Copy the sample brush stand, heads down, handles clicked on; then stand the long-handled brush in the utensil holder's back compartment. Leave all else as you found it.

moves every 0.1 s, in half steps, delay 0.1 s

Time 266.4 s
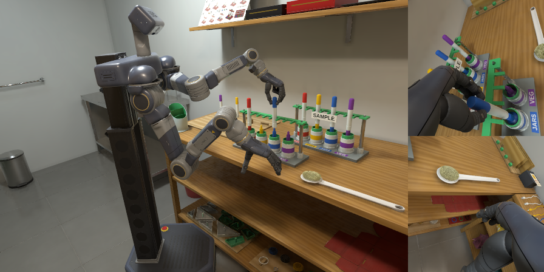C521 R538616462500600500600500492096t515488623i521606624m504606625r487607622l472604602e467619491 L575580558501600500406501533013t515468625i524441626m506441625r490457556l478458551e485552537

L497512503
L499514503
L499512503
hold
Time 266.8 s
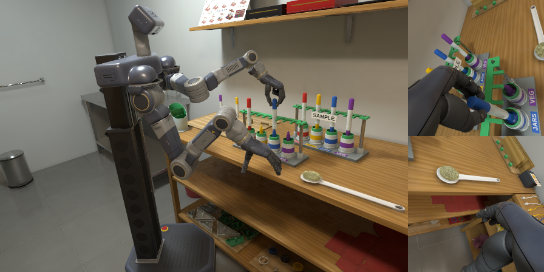C521 R538616462500600500600500492096t515488623i521606624m504606625r487607622l472604602e467619491 L575583558501600500406501533013t515468625i524441626m506441625r490457556l478458551e485554537

hold
hold
L496502501t505476491i496518493m499507497
L499506503t505473489i496519492m499509496
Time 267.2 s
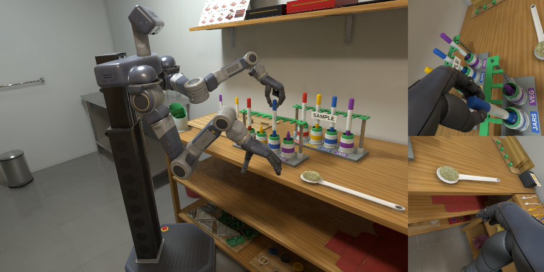C521 R538616462500600500600500492096t515488623i521606624m504606625r487607622l472604602e467619491 L575584558502600500406501533012t515468625i524441626m506441625r490457556l478458551e485554537

L499510503t505471489i496521492m500510496
L499510503t505472489i495521491
L496510501
L497510503
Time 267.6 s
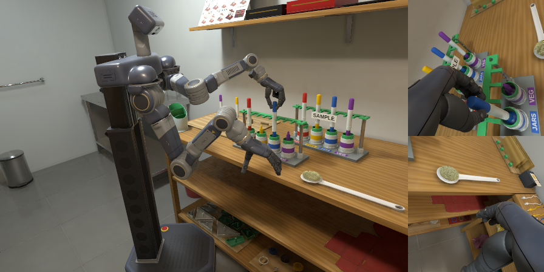C521 R538616462500600500600500492096t515488623i521606624m504606625r487607622l472604602e467619491 L575586558502600500406502533012t515469625i520441626m506442625r490457556l478458551e485556537

L497512503
L497516503i502520492
L499522503
L499526504
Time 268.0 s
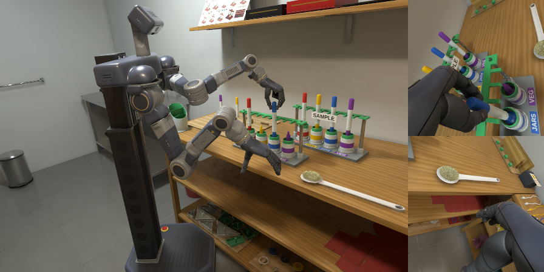C521 R538616462500600500600500492096t515488623i521606624m504606625r487607622l472604602e467619491 L575586557503600500406503533011t517469625i525442626m507442625r490457556l478458551e485557537

L499528504t501470488i496515494m499512494
L501500502
L499498503
hold
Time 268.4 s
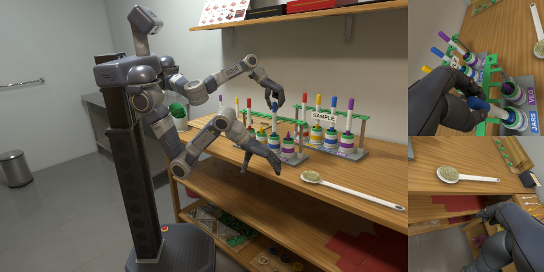C521 R538616462500600500600500492096t515488623i521606624m504606625r487607622l472604602e467619491 L576586558502600500406502533011t516468625i526442626m507441625r490457556l478458551e485557537

hold
hold
hold
L497494503
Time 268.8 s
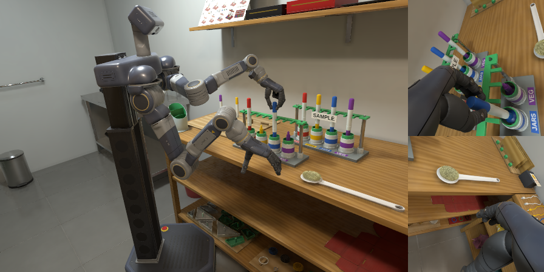C521 R538616462500600500600500492096t515488623i521606624m504606625r487607622l472604602e467619491 L575586558502600500406502533011t516468625i526442626m507441625r490457556l478458551e485557537

L499488503
L499484503
L497484503
hold
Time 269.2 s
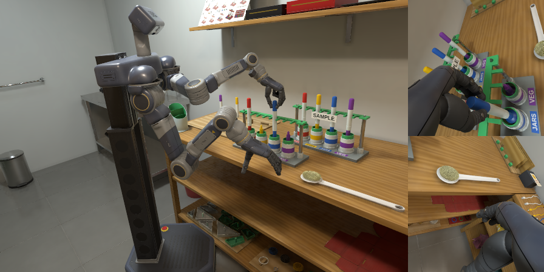C521 R538616462500600500600500492096t515488623i521606624m504606625r487607622l472604602e467619491 L575584558501600500406501533011t516468625i526442626m507441625r490457556l478458551e485555537

hold
hold
L498510501502500499500t503473489i496514494m498512494
L496518499504500499500t503476492i496512496m498510495
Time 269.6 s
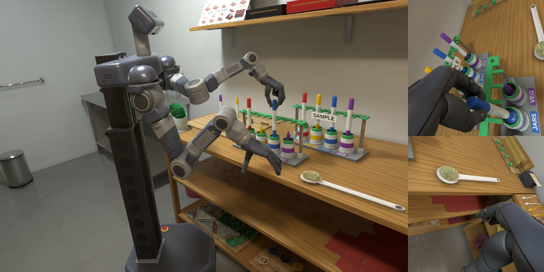C521 R538616462500600500600500492096t515488623i521606624m504606625r487607622l472604602e467619491 L575584558502600501406501533011t516468624i526442626m507441625r490457556l478458551e485556537

L494514500t502479493i496511496m499509496
Lt502481494i497510496m500507496
Lt502483495m500507497
Lt502484495i497510497
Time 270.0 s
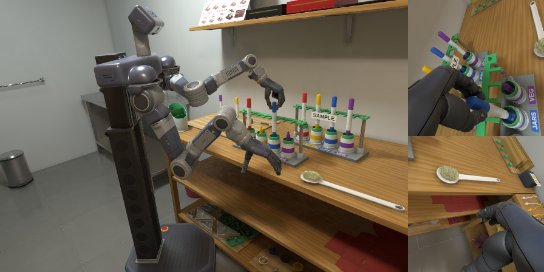C521 R538616462500600500600500492096t515488623i521606624m504606625r487607622l472604602e467619491 L575586557502600502406501533012t516468625i525441626m506441625r490457556l478458551e484557537

Lt501485495i497509497m500506497
hold
L499500503t501493498i499505498m500503498
L499498503t501500500i501500500m500501500
Lt500501500i501499500m500499500
Lt500502500i500497500m500497500
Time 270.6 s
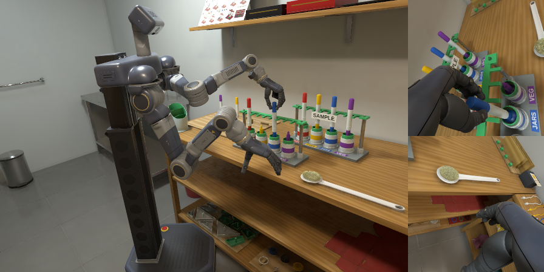C521 R538616462500600500600500492096t515488623i521606624m504606625r487607622l472604602e467619491 L575586557502600502406501533015t516470625i525440626m506440625r490457556l478458551e484557537

L499498503t500503500i500496500m500496500
L499496503t500507499i499490499m500492500r500501502l500501501
L499482503t499508499i499489499m500491500r500502504l501502505
L497462503t499505500i499492499r500501503l500501503e507476502
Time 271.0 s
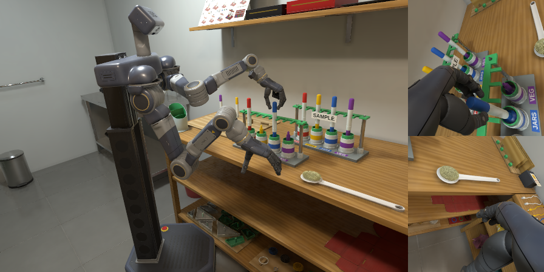C521 R538616462500600500600500492096t515488623i521606624m504606625r487607622l472604602e467619491 L575585558502600502406501533030t516476624i524431625m506432625r490458558l478459553e485557537

L494446514i499497500m501496500r500501506l501501505e514464506
L488438533l501501504e517460507
L482452561500498500500r500501505
L475478586501494502500r500500502l500500502
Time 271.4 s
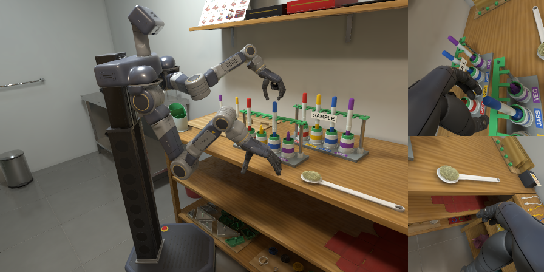C521 R538616462500600500600500492096t515488623i521606624m504606625r487607622l472604602e468620490 L573573564502600502406501533036t515478625i524428625m507428625r490460564l479461558e487549538

L470498602500490500500r500500502
L469506605500488500500l500500501e530496522
L468510603500484500500e531494524
L468510603500480500500e531494526
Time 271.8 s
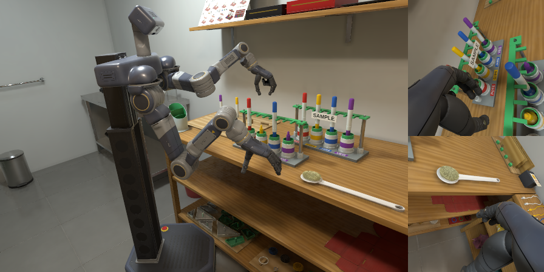C521 R538616462500600500600500492096t515488623i521606624m504606625r487607622l472604602e467619491 L567574587502600502403501524036t515478625i523428625m507428625r490460566l478461559e493548542

L469510605501478502500
L471508604501476502500
L470508602500474500500
L470508602500474500500e539498542
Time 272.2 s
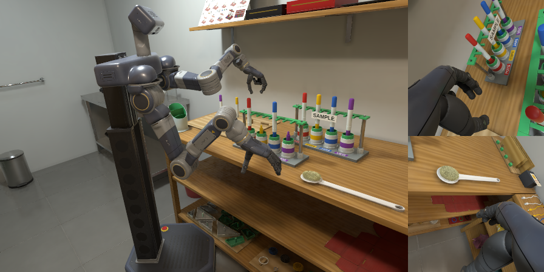C521 R538616462500600500600500492096t515488623i521606624m504606625r487607622l472604602e467619491 L561576609501600502400501506036t515478625i523428625m507428625r490460566l478461559e502549549

L468508603500474500500e541494548
L468508603500474500500e540496552
L468508603500474500500e539494555
L470508602500474500500e538498559
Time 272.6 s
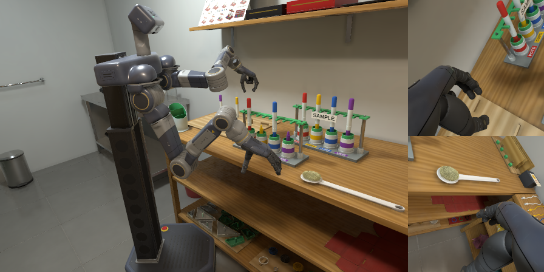C521 R538616462500600500600500492096t515488623i521606624m504606625r487607622l472604602e467619491 L555578632500600502401501486036t515478625i523428625m507428625r490460566l478461559e510547560

L470508602500474500500e536496566
L470510602500476500500e534502567
L470508602500476500500e531502570
L468508603500474500500e526498574
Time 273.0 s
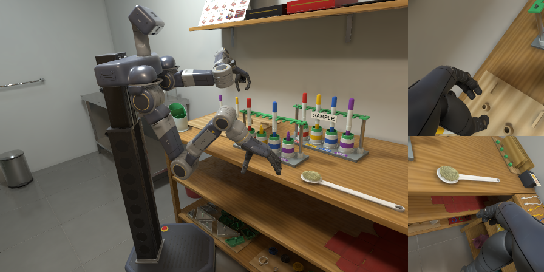C521 R538616462500600500600500492096t515488623i521606624m504606625r487607622l472604602e467619491 L549580654500600501405500468036t515478625i523428625m507428625r490460566l478461559e518547575

L467508601500474500500e522502575
L469506600502474499500e517502572
L470508602502474499500e513502573
L467510601500476500500e509502579
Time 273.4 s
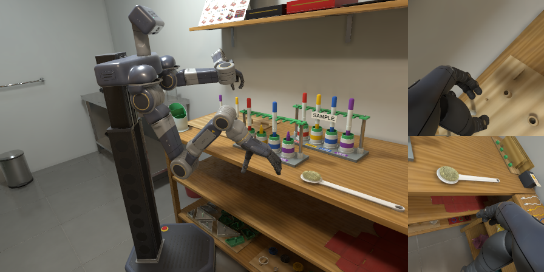C521 R538616462500600500600500492096t515488623i521606624m504606625r487607622l472604602e467619491 L543582677500600501414500450036t515478625i523428625m507428625r490460566l478461559e522547592

L469508600500476500500e504502578
L469508600500474500500e500508578
L469508600500474500500e495504575
L467508601502474499500
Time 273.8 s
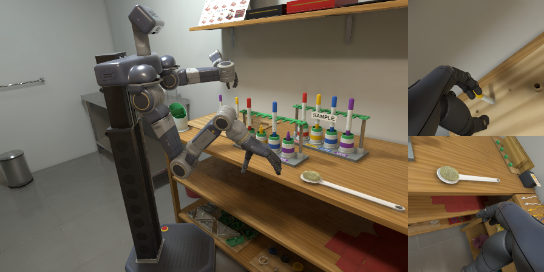C521 R538616462500600500600500492096t515488623i521606624m504606625r487607622l472604602e467619491 L537585699499600500425499434036t515478625i523428625m507428625r490460566l478461559e523547610

L467506601502474499500
L469504600502474499500
L469508600502476499500e476502575
L469508600502478499500
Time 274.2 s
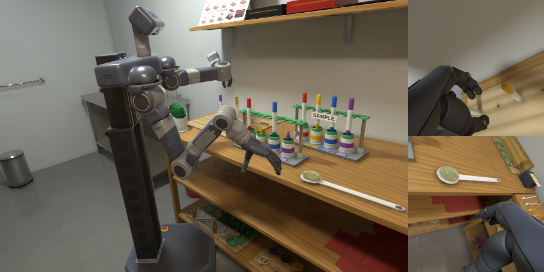C521 R538616462500600500600500492096t515488623i521606624m504606625r487607622l472604602e467619491 L530586722499600500439499421036t515478625i523428625m507428625r490460566l478461559e518548628

L469510598500482500500
L468516596499486498500
L471524593501488497500
L474536582502492499500
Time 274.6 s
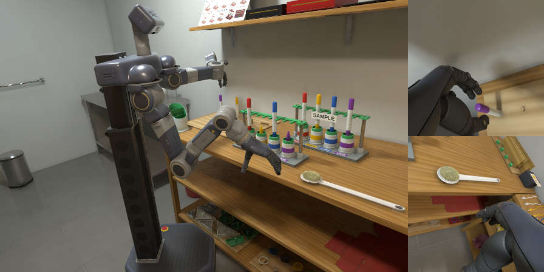C521 R538616462500600500600500492096t515488623i521606624m504606625r487607622l472604602e467619491 L524590744499600499449499414036t515478625i523428625m507428625r490460566l478461559e508550647

L481544559502496499500
L490544528
L498534507e495510504
Le501504497
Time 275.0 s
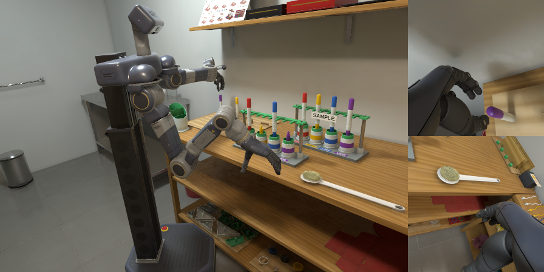C521 R538616462500600500600500492096t515488623i521606624m504606625r487607622l472604602e467619491 L522600752500600499450499413036t515478625i523428625m507428625r490460566l478461559e501553655

hold
hold
hold
hold
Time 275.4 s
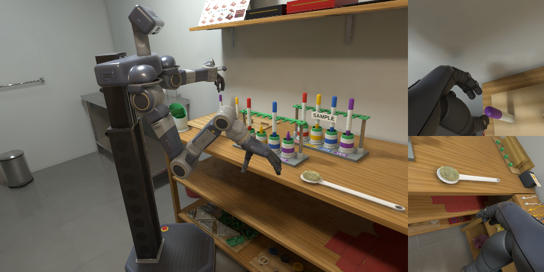C521 R538616462500600500600500492096t515488623i521606624m504606625r487607622l472604602e467619491 L522600752500600500450500413036t515478625i523428625m507428625r490460566l478461559e502553654

hold
L498498494
hold
hold
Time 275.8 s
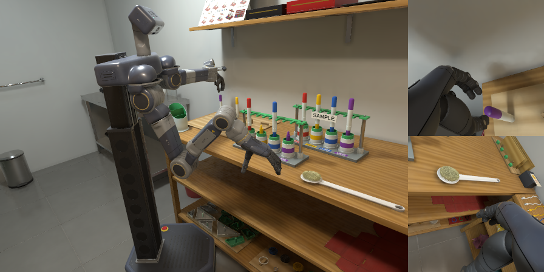C521 R538616462500600500600500492096t515488623i521606624m504606625r487607622l472604602e467619491 L522600752500600500450500413036t515478625i523428625m507428625r490460566l478461559e502554654

L497496497
hold
L497500497
L495516497
L492534496
L491548497502498499500
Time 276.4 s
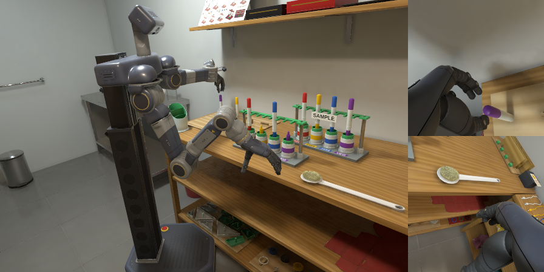C521 R538616462500600500600500492096t515488623i521606624m504606625r487607622l472604602e467619491 L522602752500600500450500413036t515478625i523428625m507428625r490460566l478461559e502556654

L495552497
L497546497
L499532498
L497516499
